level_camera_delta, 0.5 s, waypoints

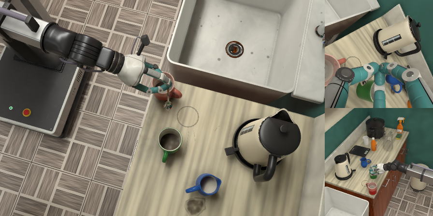R 1 843 292, 84 51 -18, 3 -38 -92, 0, tips 0 -8 146, 6 5 146, -5 5 146. Camera 1074, -1 97 25, 100 1 0

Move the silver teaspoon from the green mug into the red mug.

R484502593500501500500t500512493i489491493m511492493
